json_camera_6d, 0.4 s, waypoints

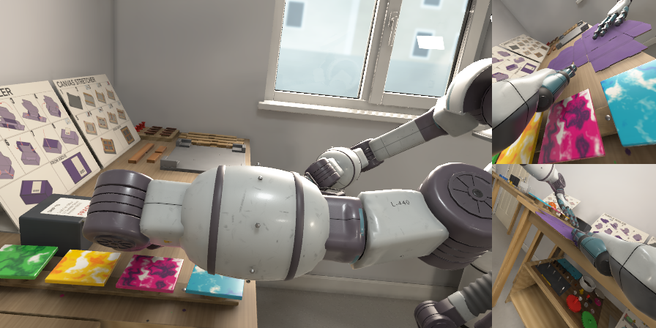R 58 187 999, -47 88 -4, -70 -40 -59, 34, tips 73 128 92, 38 176 121, 7 188 127. L -181 210 655, -12 90 41, 15 43 -89, 34, tips 73 -128 92, 38 -175 123, 6 -190 126. Base. Camera 1227, 10 -95 -28
{"right": {"position": [0.058, 0.187, 0.999], "rotation": [0.535, 0.250, -0.807, -0.700, -0.404, -0.589], "gripper": 0.034, "thumb": [0.073, 0.128, 0.092], "index": [0.038, 0.176, 0.121], "middle": [0.007, 0.188, 0.127]}, "left": {"position": [-0.181, 0.210, 0.655], "rotation": [0.981, 0.048, 0.190, 0.152, 0.428, -0.891], "gripper": 0.034, "thumb": [0.073, -0.128, 0.092], "index": [0.038, -0.175, 0.123], "middle": [0.006, -0.190, 0.126]}, "base": [0.000, 0.000, 0.000]}

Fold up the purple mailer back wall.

{"right": {"position": [0.033, 0.205, 1.000], "rotation": [0.518, 0.359, -0.777, -0.522, -0.586, -0.619], "gripper": 0.017, "thumb": [0.072, 0.129, 0.092], "index": [0.037, 0.175, 0.122], "middle": [0.007, 0.179, 0.136]}, "left": {"position": [-0.181, 0.211, 0.655], "rotation": [0.981, 0.047, 0.190, 0.152, 0.428, -0.891], "gripper": 0.033, "thumb": [0.072, -0.128, 0.092], "index": [0.037, -0.177, 0.119], "middle": [0.006, -0.190, 0.125]}, "base": [0.000, 0.000, 0.000]}
